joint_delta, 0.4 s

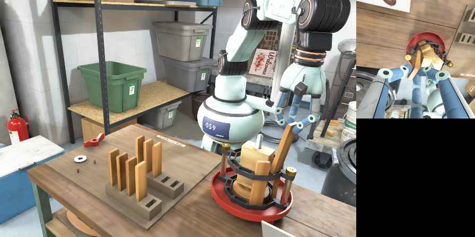R joints -40 46 46 -4 88 150, 495 405 296, -1 -4 -100, -34 -94 4, 7, tips 0 -16 147, 6 7 144, -6 7 145. Torso joints 320. Base. Camera 1121 528 549, -74 -54 -39, -60 80 4

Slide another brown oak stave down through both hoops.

R501498518500484500493t500516492i488489491m513488490 B500500500
